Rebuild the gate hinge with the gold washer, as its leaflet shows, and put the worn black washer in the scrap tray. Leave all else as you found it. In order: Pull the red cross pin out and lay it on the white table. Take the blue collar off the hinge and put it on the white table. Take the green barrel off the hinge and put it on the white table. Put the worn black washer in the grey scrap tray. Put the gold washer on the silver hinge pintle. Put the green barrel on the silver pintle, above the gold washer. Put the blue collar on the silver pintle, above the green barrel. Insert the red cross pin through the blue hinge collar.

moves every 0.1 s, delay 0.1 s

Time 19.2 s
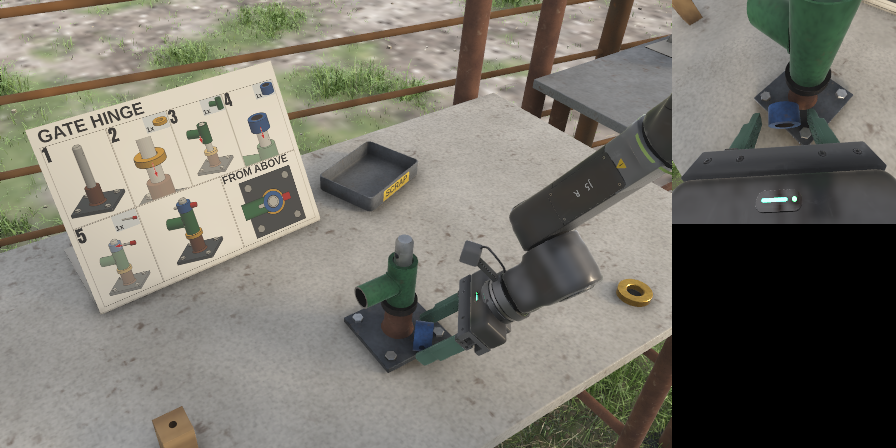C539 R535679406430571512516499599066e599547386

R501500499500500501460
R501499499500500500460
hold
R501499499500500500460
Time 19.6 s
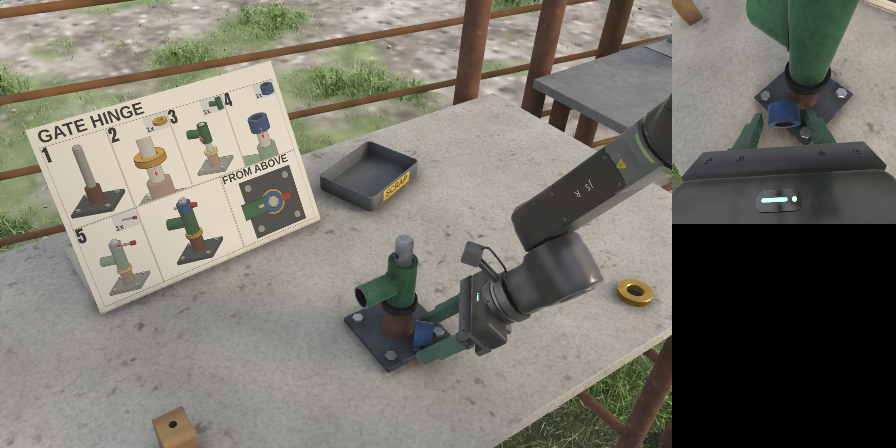C539 R535680406430570512516500599043e599547386

R501499499500500500490
R501499499500500500490
R501499499500500500490
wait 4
R504494499
R509487498
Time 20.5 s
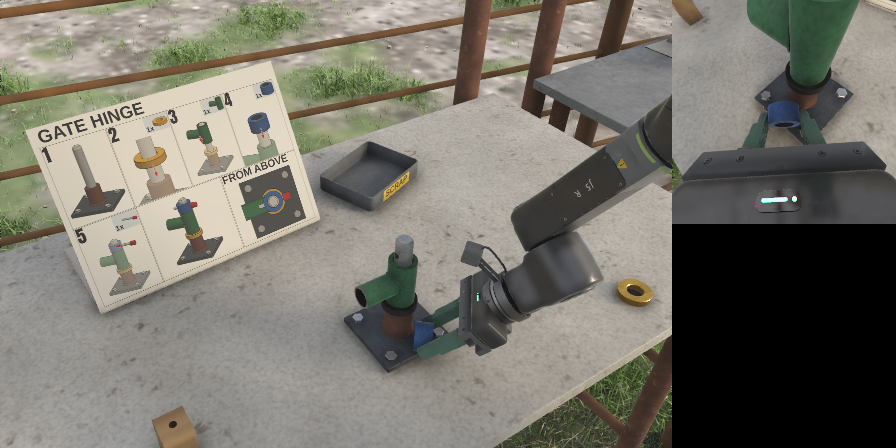C539 R536679406430571511516500599044e599546386

R516479497
R520474496
R517478497
R511486498
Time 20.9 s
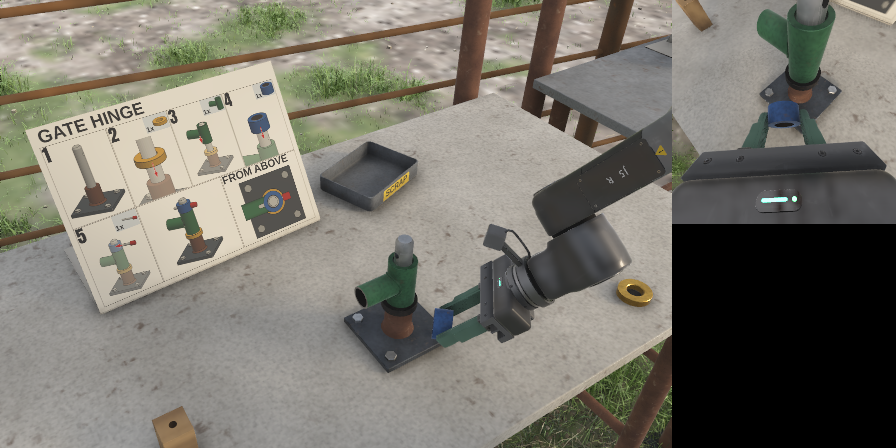C539 R543670404430570511516500599044e609539379

R505494499
hold
hold
hold
hold
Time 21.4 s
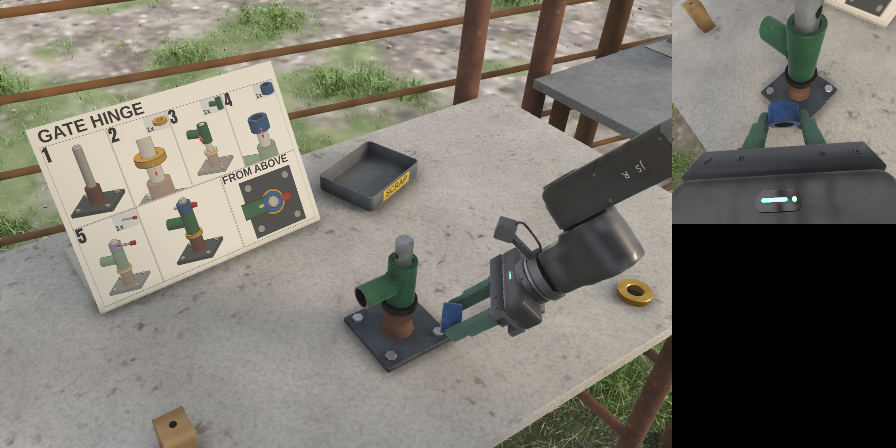C539 R544668404430571512516500599044e610538377

R502500498500498499500
R505502496499495496500
R508503494499493493500
R510505492500490490500
R512507491500488488500
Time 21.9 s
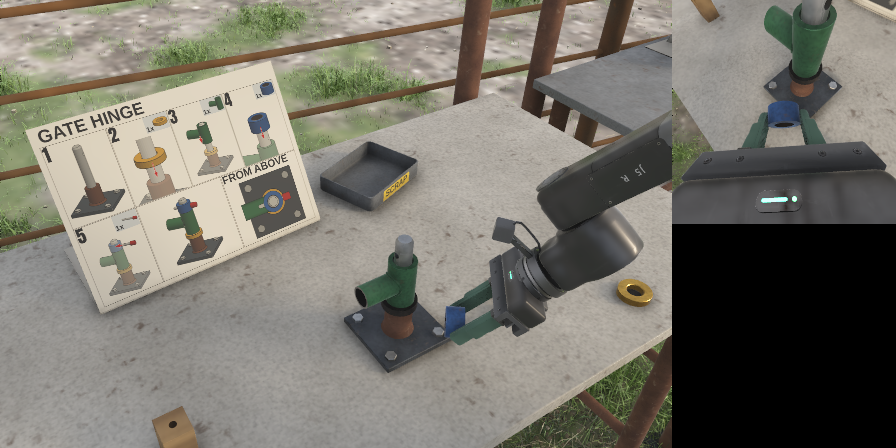C539 R546670403435576505508500600043e609537375

R513507492500487487500
R513507492501486486500
R513507491502485485500
R513507491503485485500
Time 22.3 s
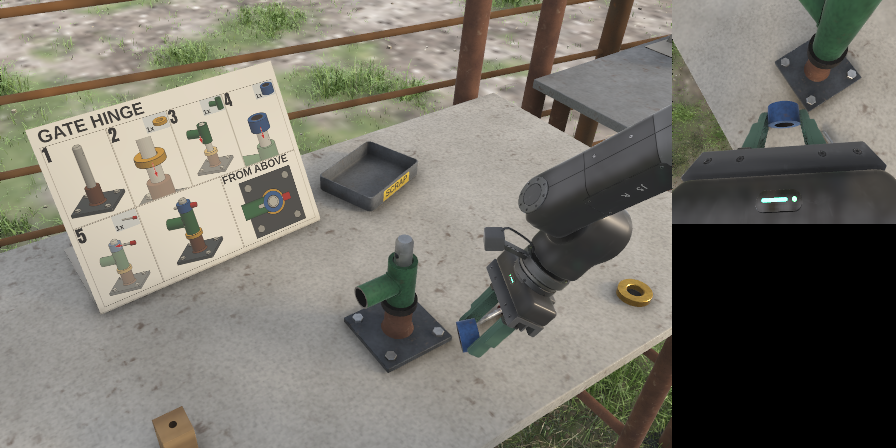C539 R552673399452587493487500599043e606537371

R512506492504485485500
R511505493505485485500
R510505493505485486500
R509504494506485487500
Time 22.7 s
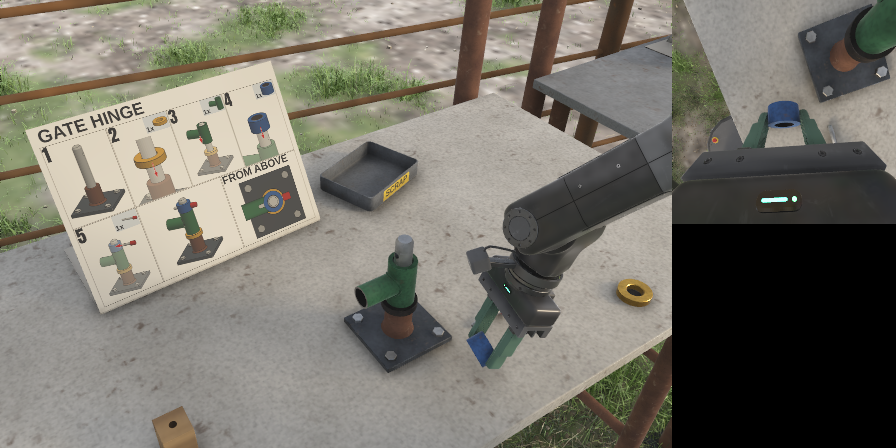C539 R556676396475596491465500593043e602539367

R508503495507485487500
R506503495507485487500
R505502495508485487500
R503501496509485488500
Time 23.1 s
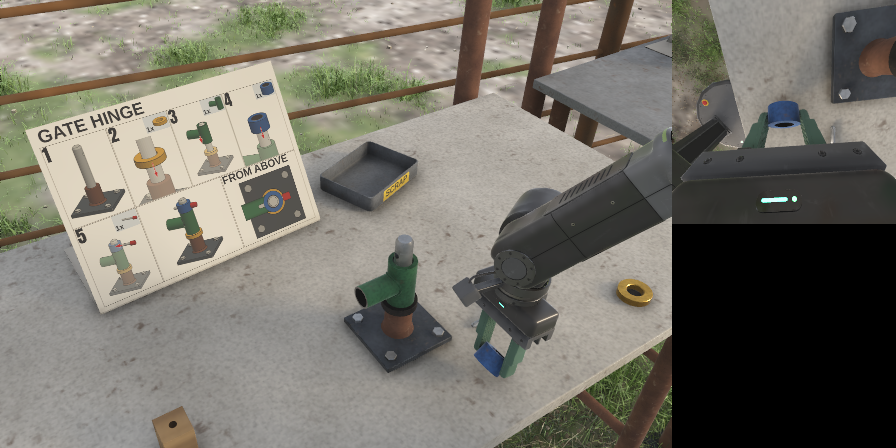C539 R559678394496600498444500583043e596540363

R502501497510485489500
R501500498510485489500
R500500498511485489500
R498499498511485490500
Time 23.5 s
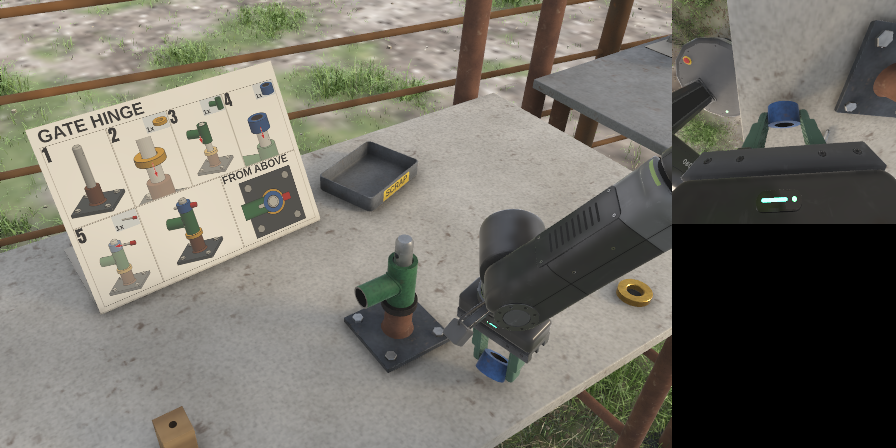C539 R560678393512598514427500568043e591543358

R496498498512485491500
R495497499512485492500
R493497500513485493500
R491496500513485494500
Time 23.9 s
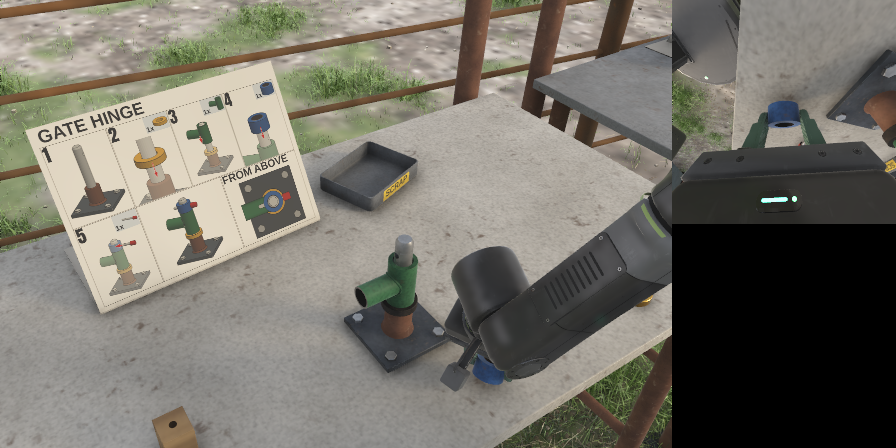C539 R557678393520592535413500549043e586545352

R490495500513485494500
R490495500513486495500
R490495500512488496500
R490495501511489497500
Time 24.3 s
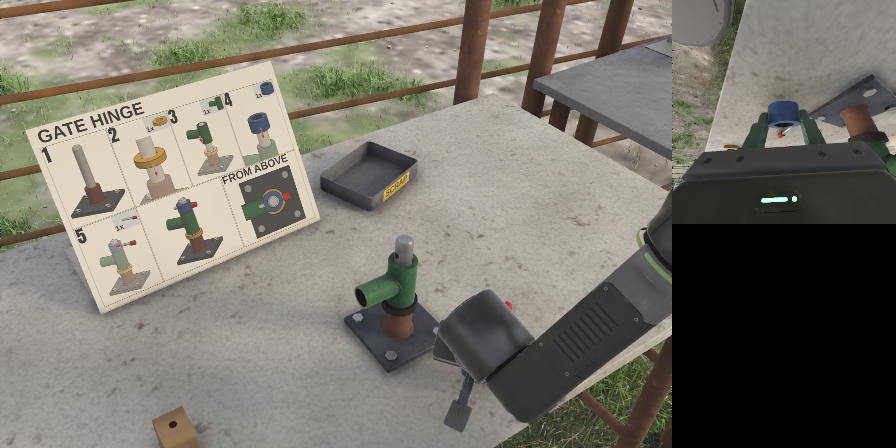C539 R552676393517581556404500529043e581548346

R490495501509490498500
R493497500507493499500
R496497500504496500500
R499498500502498500500
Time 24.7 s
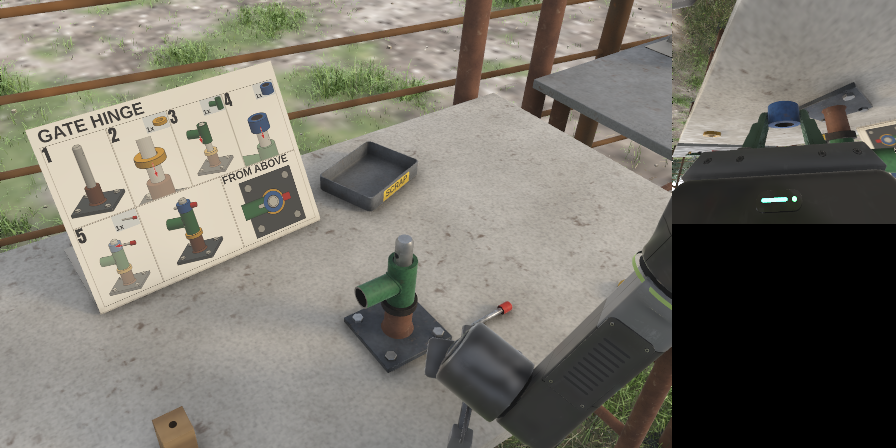C539 R548675393511573568401500517043e579550344

hold
hold
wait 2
R502503500
R502508501499500500500
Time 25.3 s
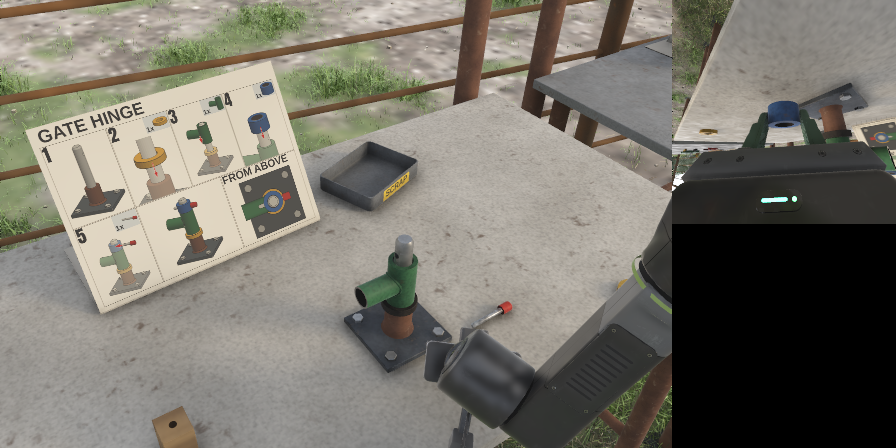C539 R548675393511572569401500516043e578551344

R502512501
R502513500499500500500
R501511500
R501508500499500500522
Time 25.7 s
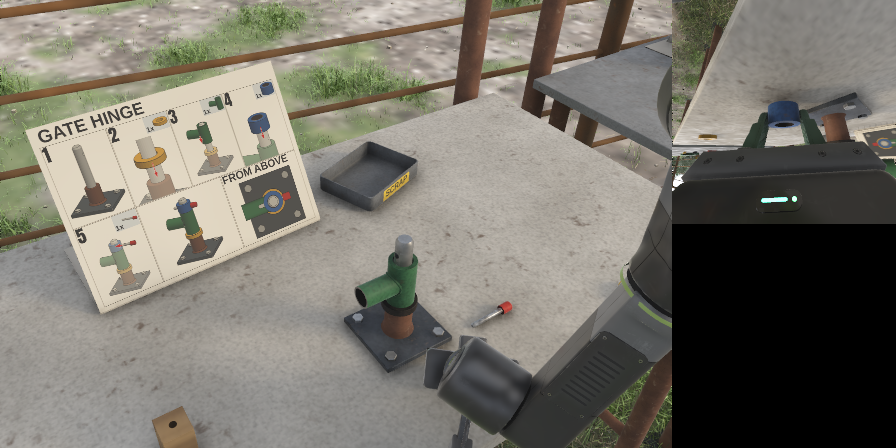C539 R548680393511573568401500516043e574554345

R501504500
hold
hold
hold
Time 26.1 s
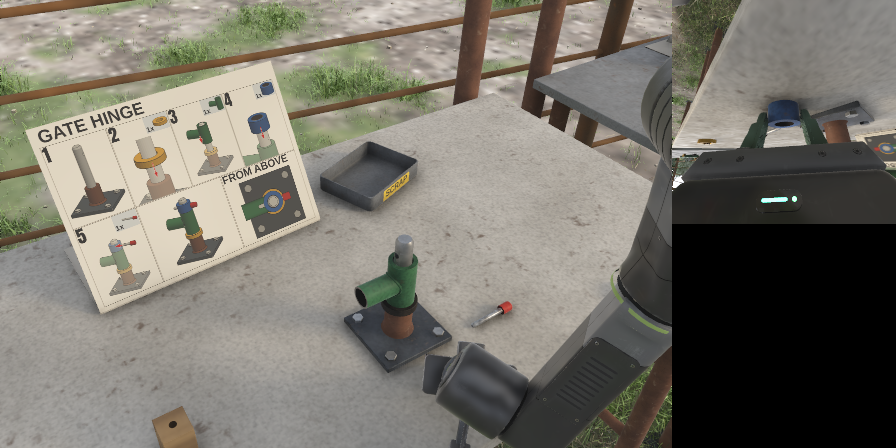C539 R548682393511573567401500516066e574555346

hold
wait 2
R501495496
R500489490
R498480482
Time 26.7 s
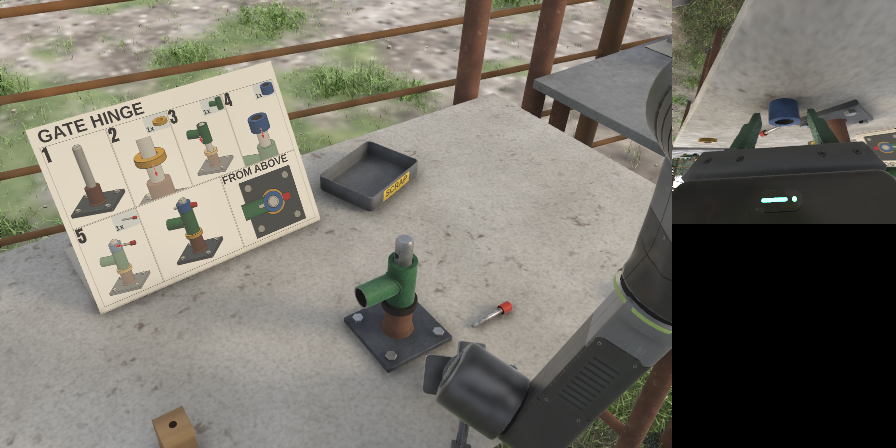C539 R548680391511573567401500516065e575553344

R495473478500501501504
R490468483496505501500
R485465493492510502500
R479464505487515504500
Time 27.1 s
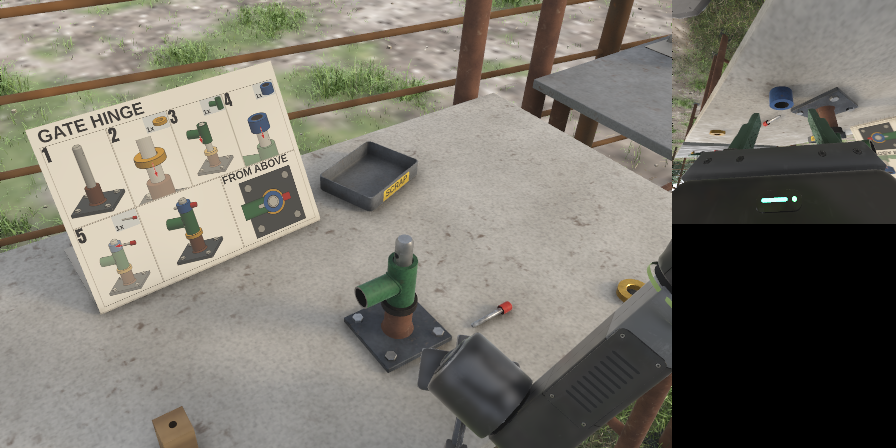C539 R543667384514577562403499523069e585546340

R475465514484518505500
R475466520484520506500
R478467522485520508500
R481468524485520509500
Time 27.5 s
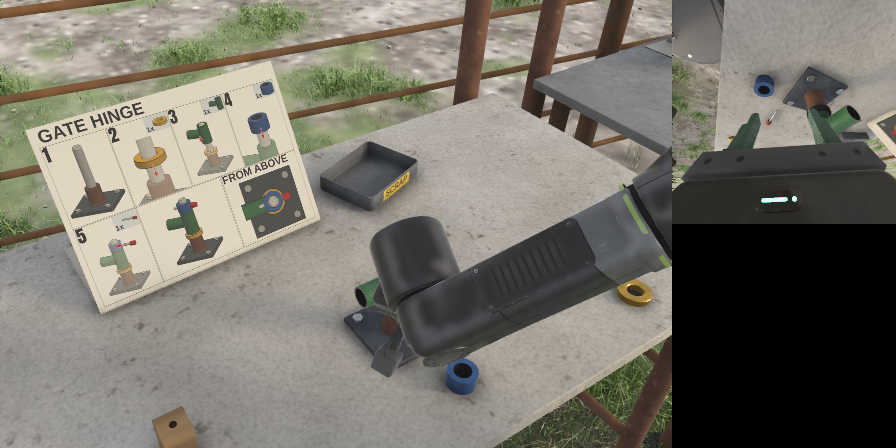C539 R533652392521591536413500550069e590542349

R484469527486519510500
R489470530487519511500
R494472532488519512500
R498477533490518512500
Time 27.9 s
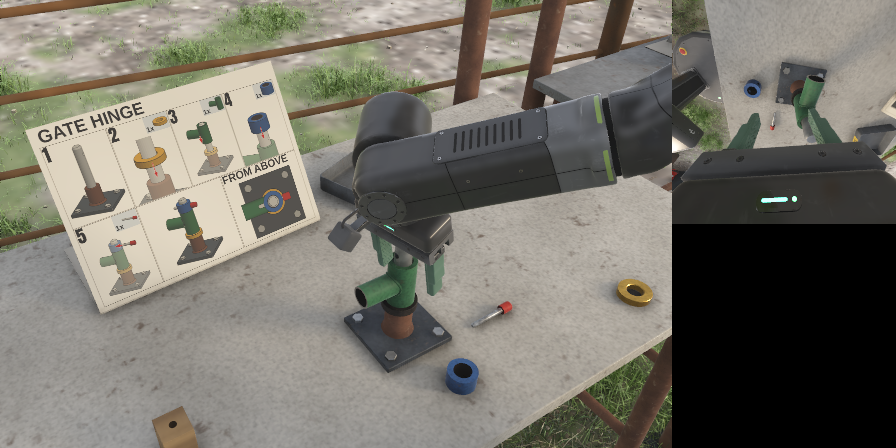C539 R527639404512599511432500573069e594541359

R501485531492515511500
R502499523494511508500
R502513514496507505500
R501526507
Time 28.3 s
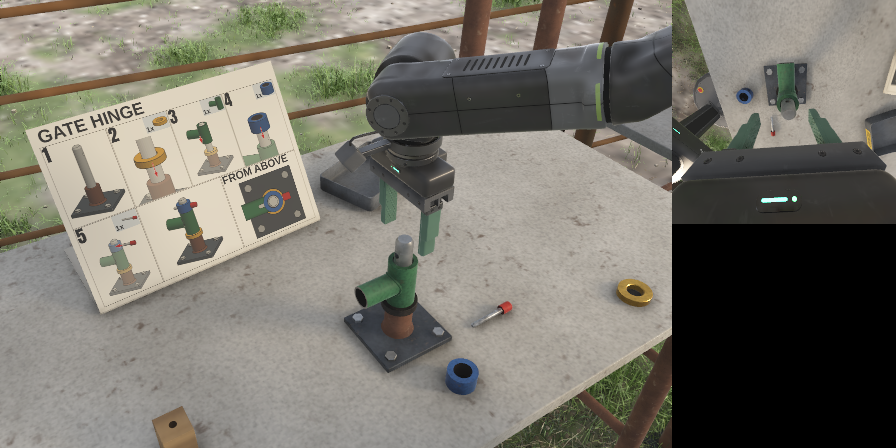C539 R527639415501600500446500584069e596542366

R501534502500501501500
R501535499
R502531499
R502523499
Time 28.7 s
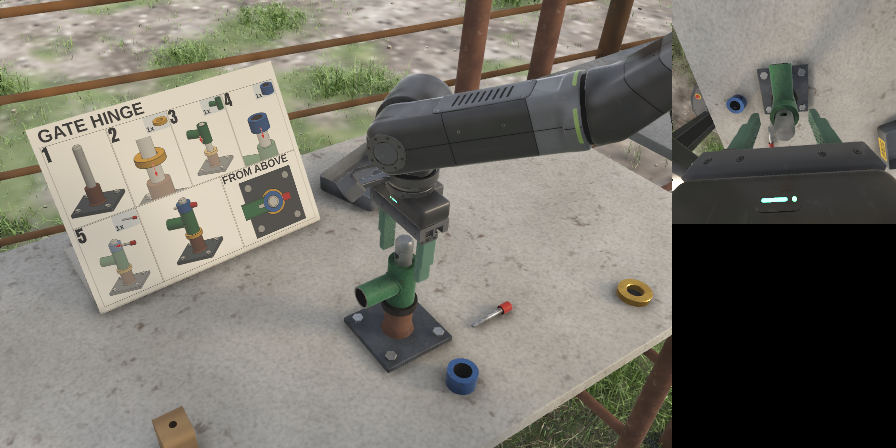C539 R527653415500600500446500584069e591545369

R501515500500500500460
R501506500500500500460
R501501500500500500460
hold
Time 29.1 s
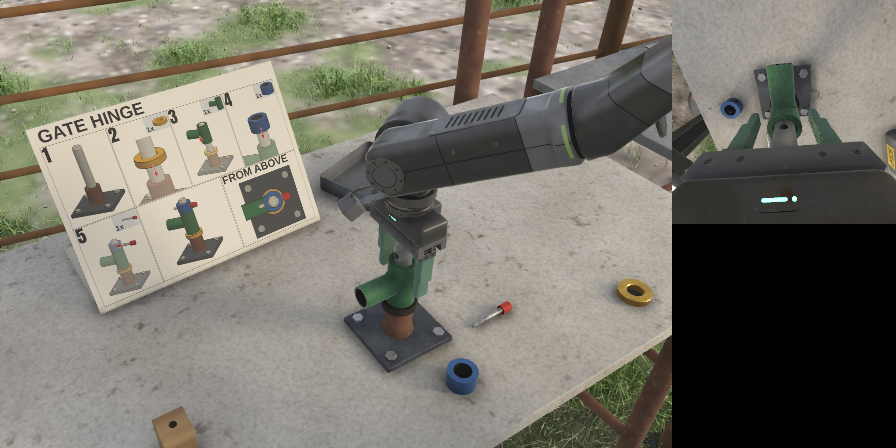C539 R527657416500600500446500584060e589547370

R501499499500500500460
R501500499500500500460
R501500499500500500490
R501500499500500500490
R501499499500500500490
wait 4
R501495499
R501488499
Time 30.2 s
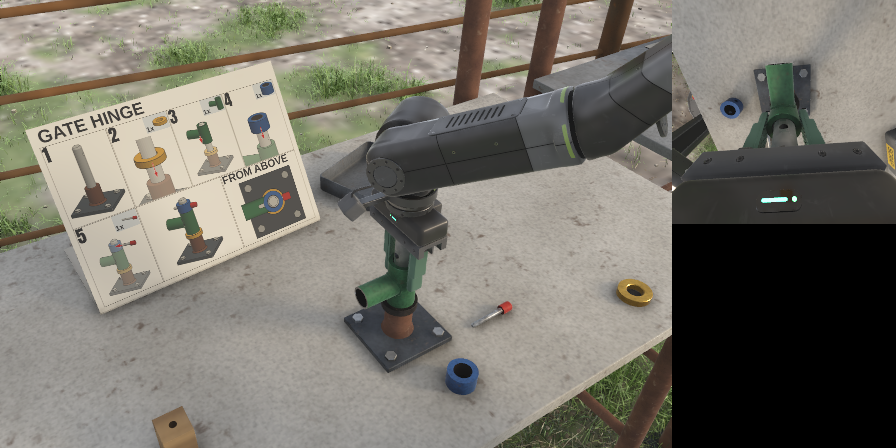C539 R527657416500600500446500584042e589547370

R501477499
R501469499
R501465499
R500462499
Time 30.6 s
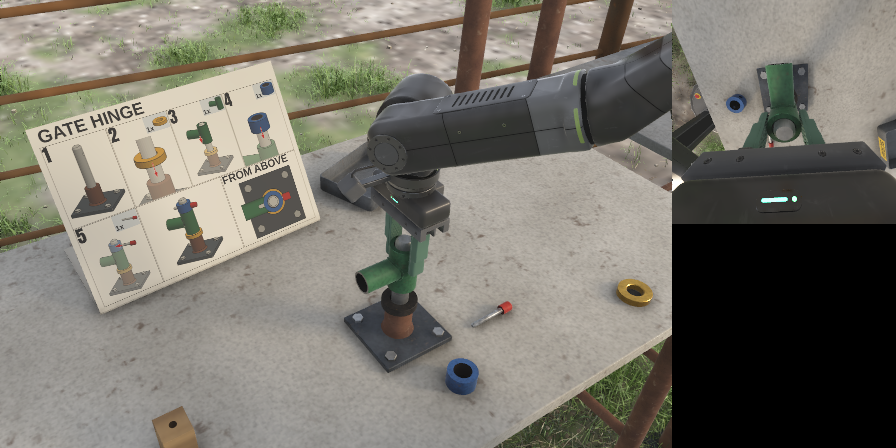C539 R527647416500600500446500584042e593543368

R501461499
R501463499
R501466499
R501469499
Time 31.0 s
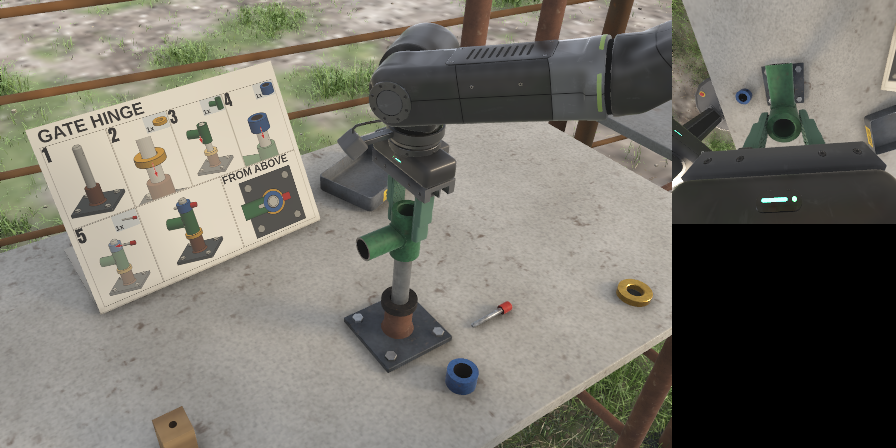C539 R527631416500600500446500584042e598540366

R501477499
R500485499
R500492500
hold
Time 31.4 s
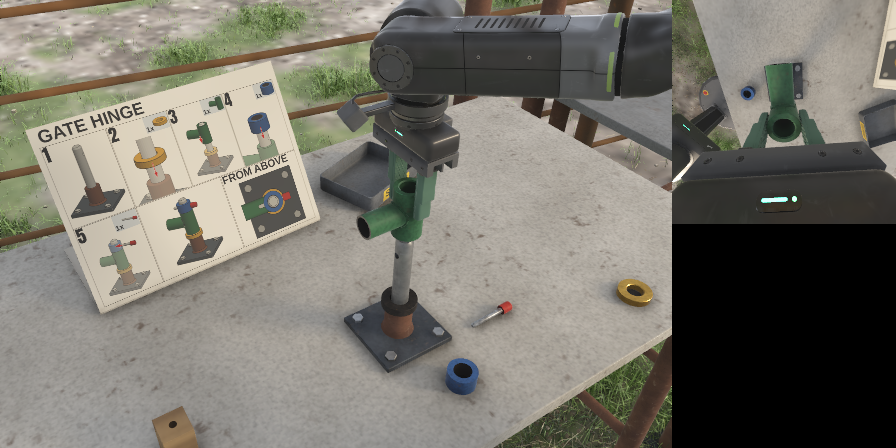C539 R527625415500600500446500584042e600539365

hold
hold
R501498492
R501499484
R500503471
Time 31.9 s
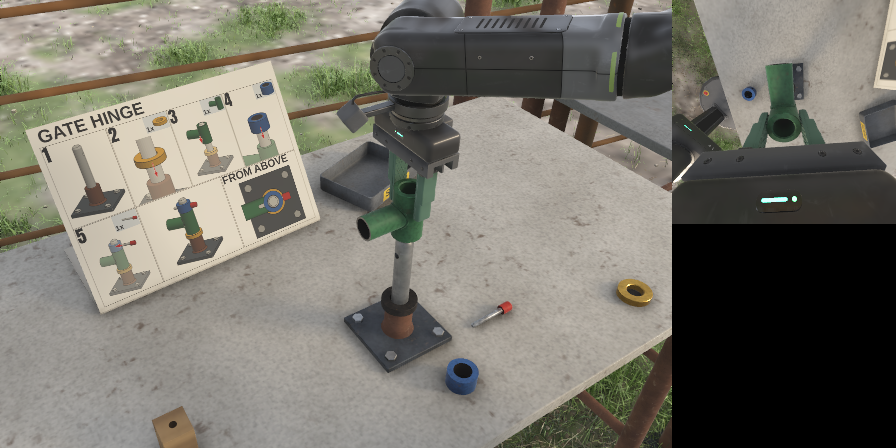C539 R527625412500600500447500585042e601538363

R500508460
R500517454
R500525455
R500534460
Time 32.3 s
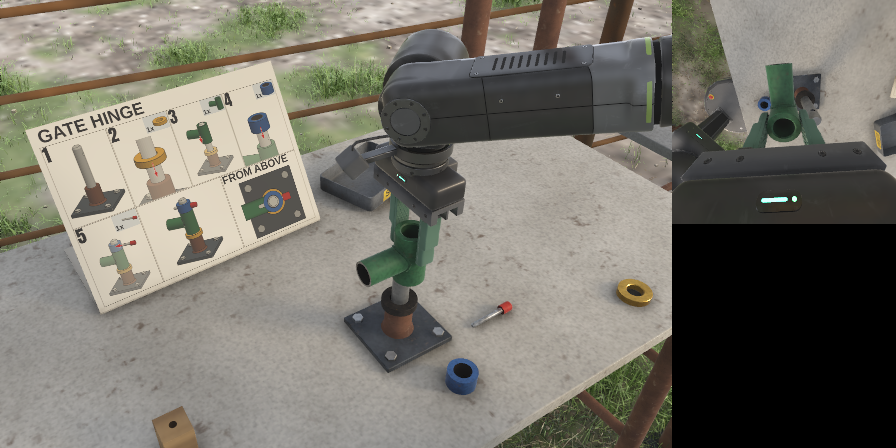C539 R527633394500600501447500584042e602536356

R500539466
R500543473
R501546480
R501548487
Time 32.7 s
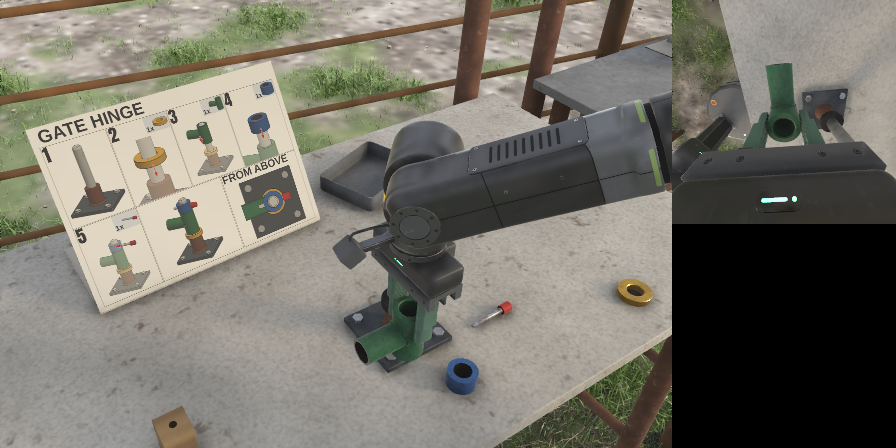C539 R526653382500600500446500584042e595539353

R501547492500499501500
R501539497
R502530499
R502519500
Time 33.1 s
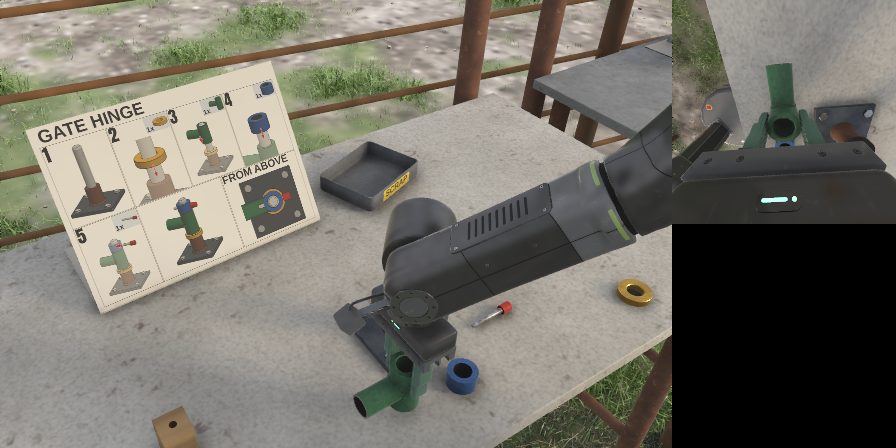C539 R526672380500600500446499584042e585546353

R502513500500500500528
R501505500
R501501500
hold
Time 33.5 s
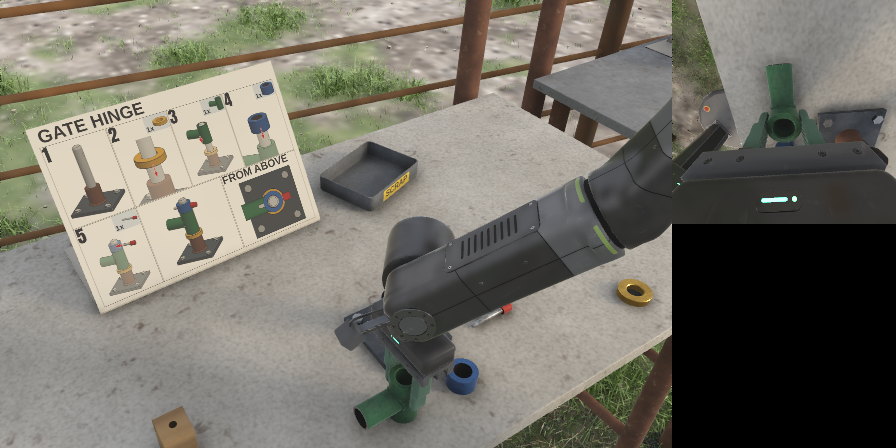C539 R526675380500600500446499584042e583548354

hold
hold
hold
hold
hold
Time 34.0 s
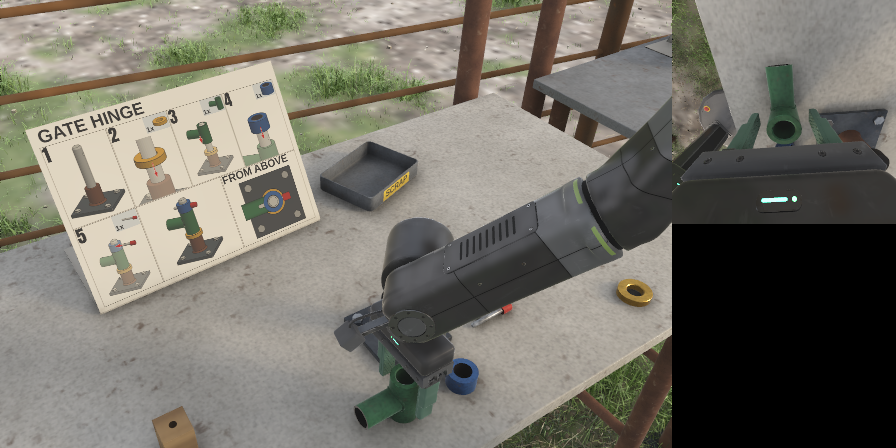C539 R526676380500600500446499584070e583548354

R501492500
R501484500499500500500
R501471500
R501462502501500499508
R501462506503498496500
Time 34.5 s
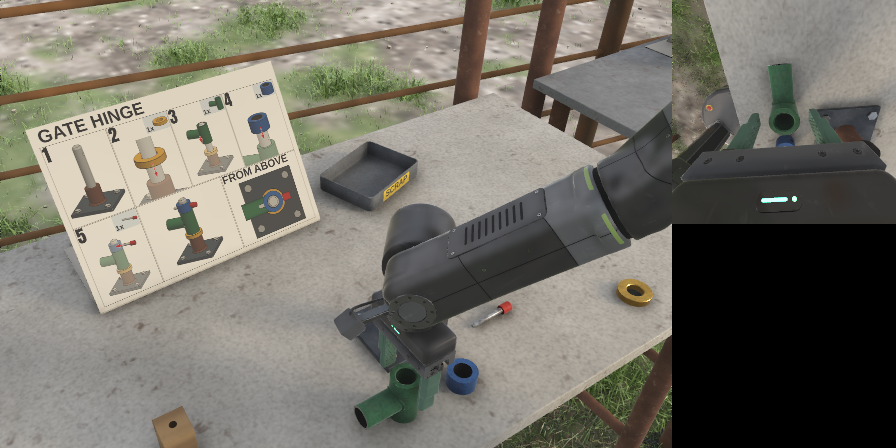C539 R526667380500600500446500584070e589543353

R499468511505496491500
R496475521509494486500
R494482530513491483500
R492489536515490482500
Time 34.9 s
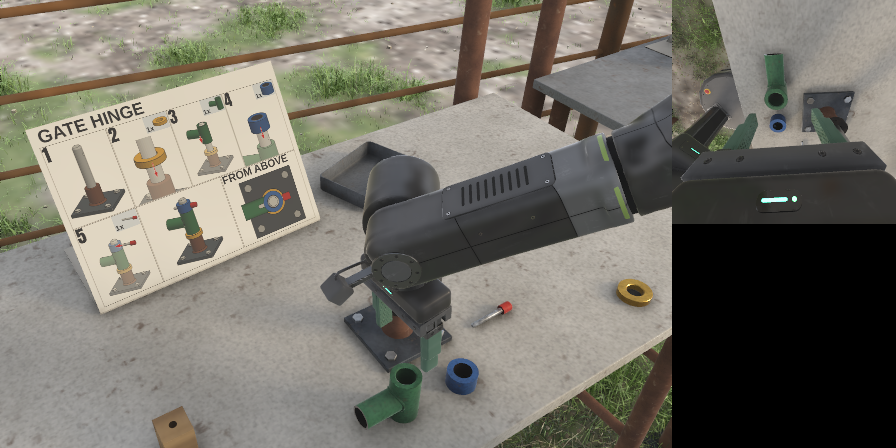C539 R525654387515598511440500580078e586545353

R492493540515490482500
R494501541515491484500
R498509539513492487500
R506521533509495491500
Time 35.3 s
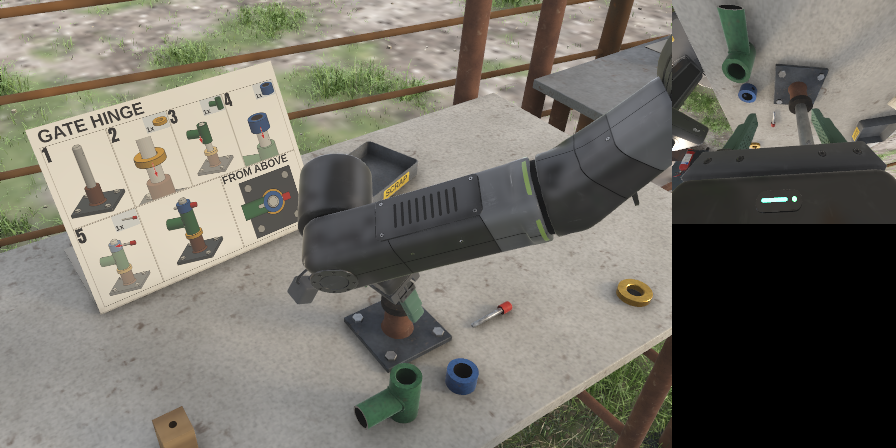C539 R521652403535587535429500571078e574555356

R513530528505497495500
R515531521
R514526515501500500500
R511519510
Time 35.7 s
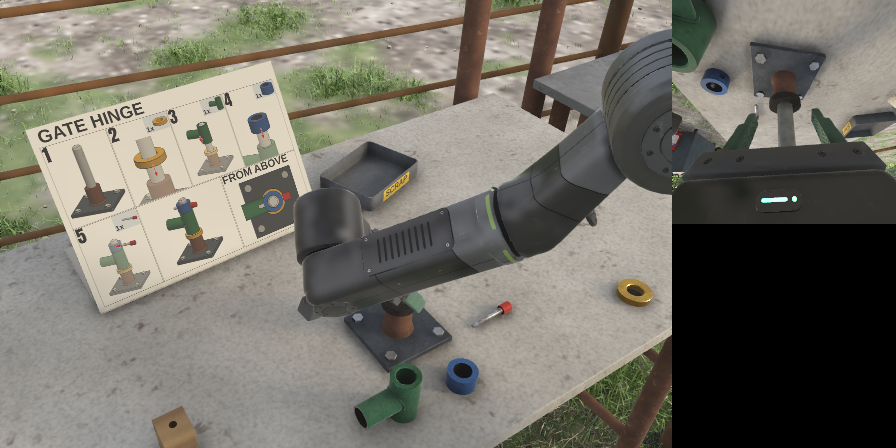C539 R526664414539582541427501568078e570561361

R507513506500500500460
R504505503500499500460
R502501501500500500460
R501499500500500500460
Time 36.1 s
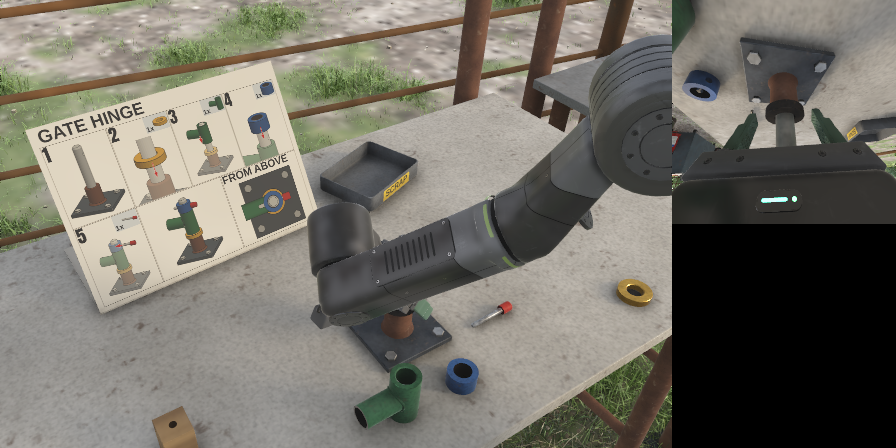C539 R528669417539582542426501568062e569562362

R501499500500500500460
R501499499500500501490
R501499499500500500490
R502499499500500500490
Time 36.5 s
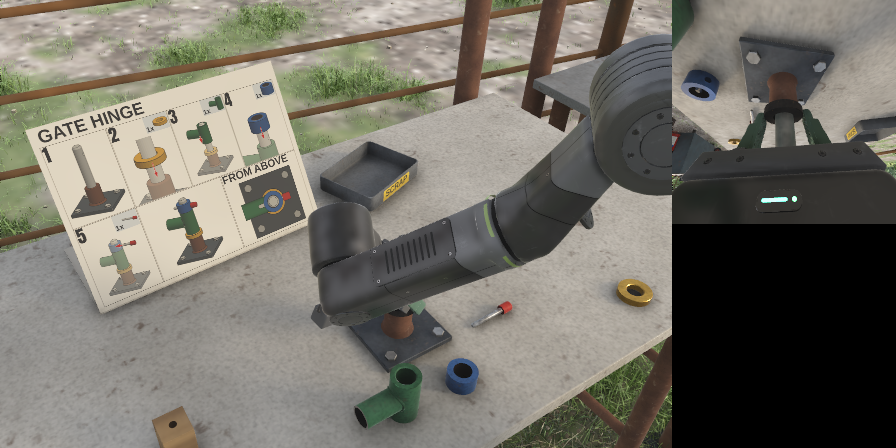C539 R528669417539582542427500568052e569562362

hold
hold
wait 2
R501494499
R501487499
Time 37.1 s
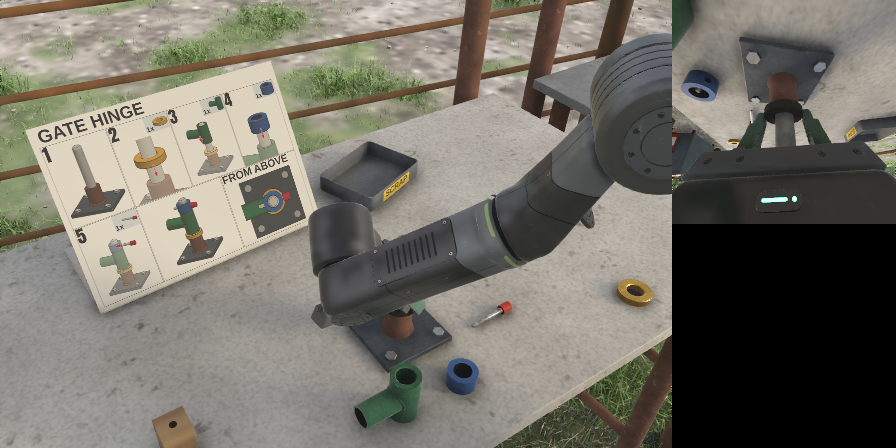C539 R528669417539582542427500568052e569562362

R501476500
R501469500
R501464499
R501463499
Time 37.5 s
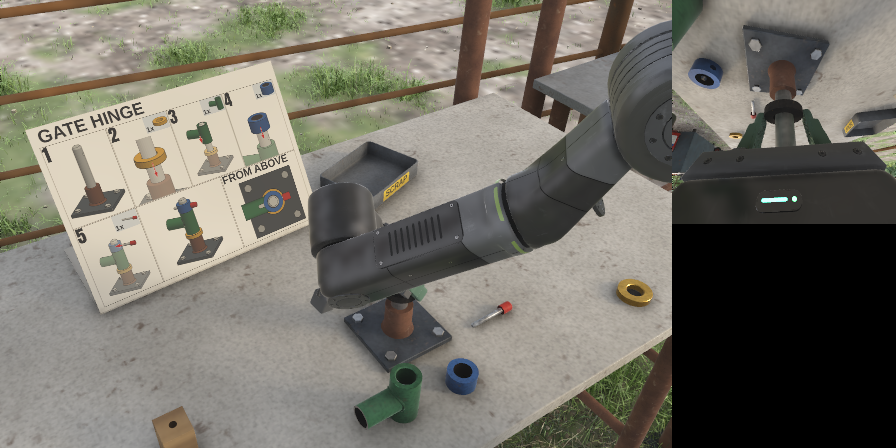C539 R528658417539582542427500568052e574556361

R501463499
R501463500
R501464500
R502467500
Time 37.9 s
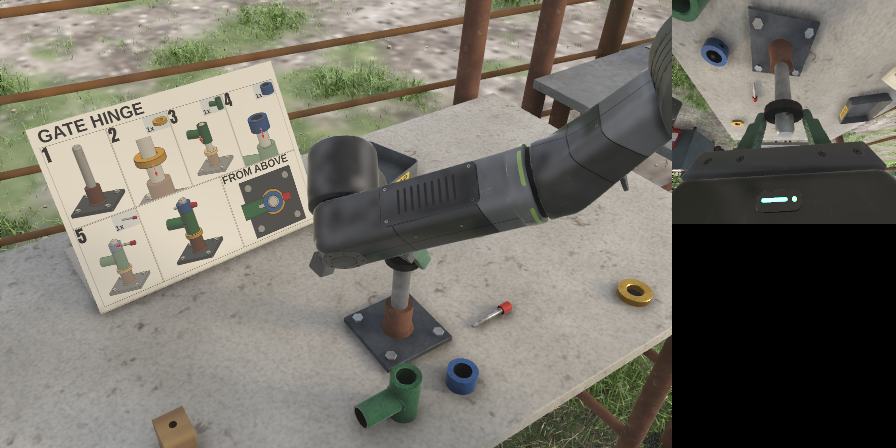C539 R528643417539582542427500568052e580551360

R501476500
R501484499
R501493500
R501497500
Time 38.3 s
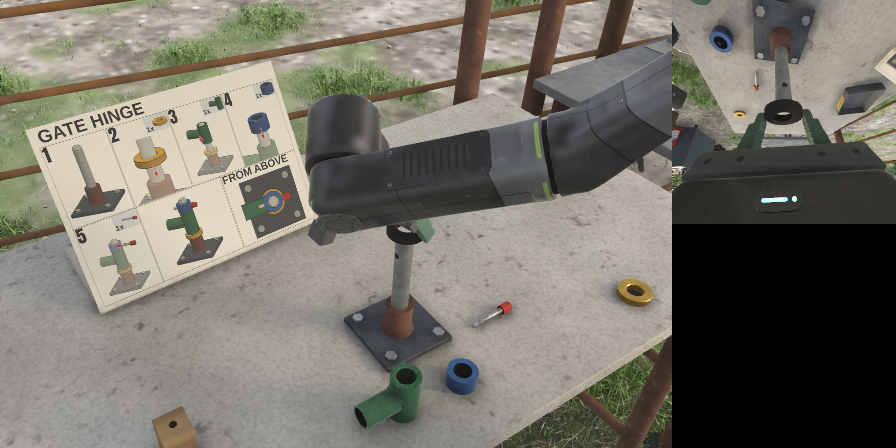C539 R528634417539582542427500568052e583549359

hold
hold
R501499507501498500500
R500500516501496500500
R499502530500492500500
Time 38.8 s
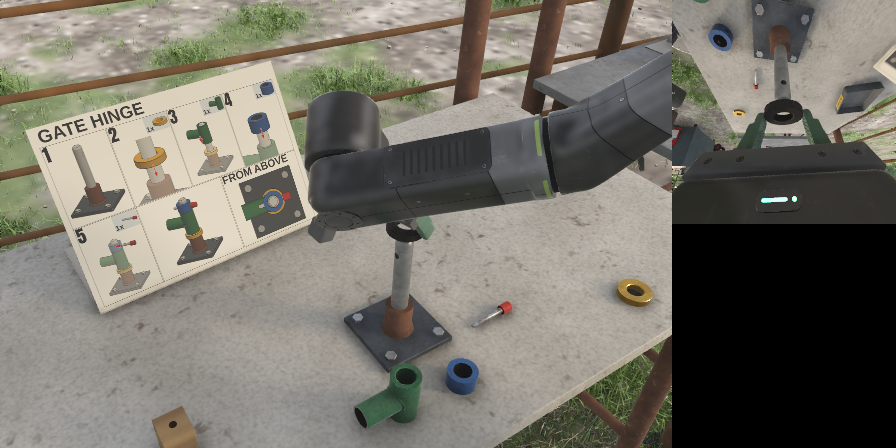C539 R528633419538582543425500567052e582549360

R498504541500488500500
R498506549500486500500
R497509553500485501500
R496511554500484501500
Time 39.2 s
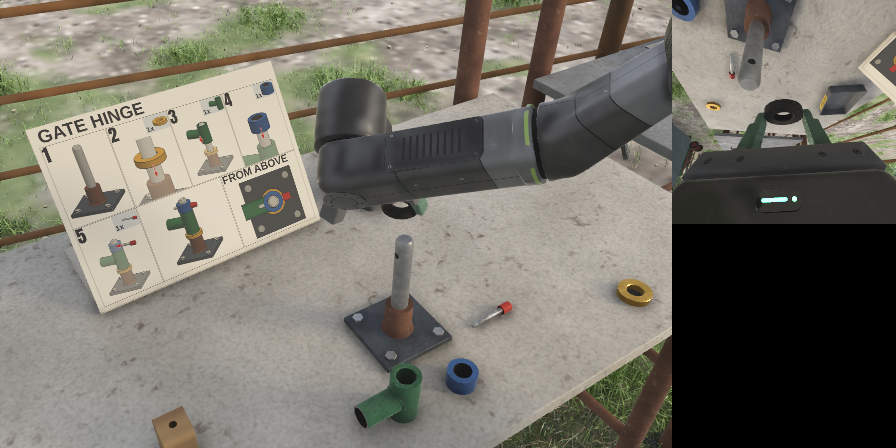C539 R527636437531582548415501552052e582552369

R496513553501484500500
R497515551501484500500
R497516551501484501500
R497517551501485501500
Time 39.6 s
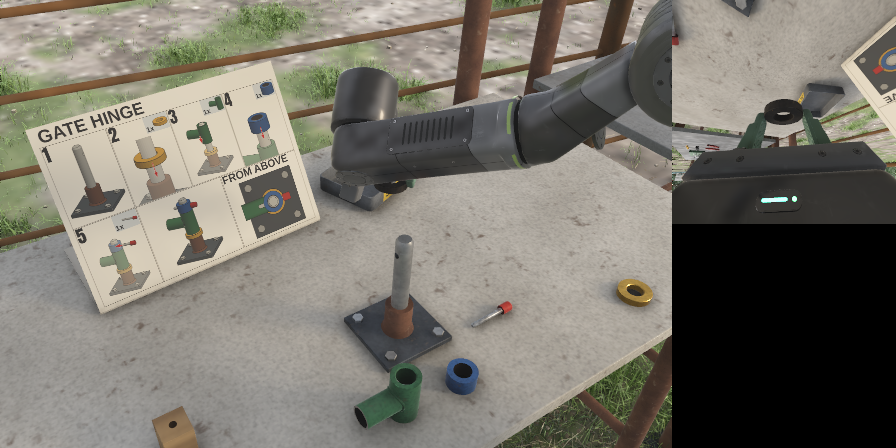C539 R524643460518582554405501531052e580558380

R496518550501485501500
R496519550500484500500
R496519550500484500500
R496519550501484501500
